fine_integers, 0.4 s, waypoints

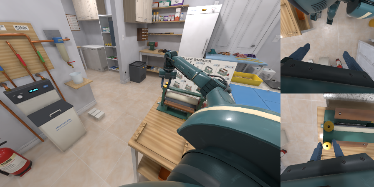R 450 -570 201, 1 1 -100, -78 -63 -1, 34. L 260 124 447, 0 0 -100, 0 100 0, 110. Base. Head -39 34. Camera 98 -55 543, 64 -51 -57, -62 -78 0
44961,-56974,20055,-28260,13521,-105,3417,26016,12419,44729,-3,31412,-15,11000,0,0,0,-6740,6015

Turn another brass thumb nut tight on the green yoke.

44916,-56973,20114,-31348,-178,-119,3417,26020,12414,44727,-2,31413,-15,11000,62,36,0,-6737,6015
